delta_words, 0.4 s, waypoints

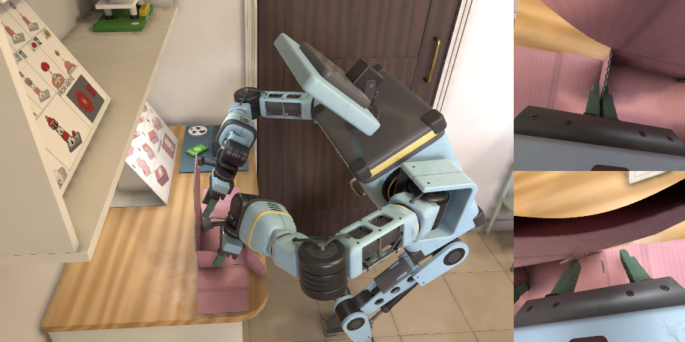R -160 868 1014, -45 87 -17, -11 14 98, 70. L -110 888 806, -42 91 -5, -6 2 100, 3. Base. Camera 915, 0 58 81, 100 0 0

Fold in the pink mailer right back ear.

R right 21 down 2 away 19 tipnear 1 ccw 1 tipright 1 L down 9 near 1 tipnear 1 tipright 1 open 1
